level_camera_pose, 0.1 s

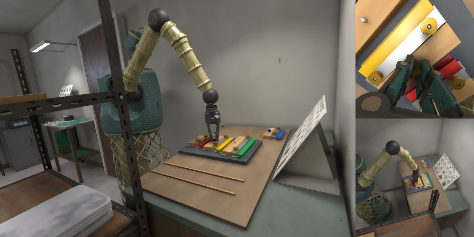R 167 326 992, 1 100 1, -99 1 12, 16. Camera 404, -2 19 98, 99 12 0
R542581498501600501401501512016

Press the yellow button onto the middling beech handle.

R542581498501600501401501512030
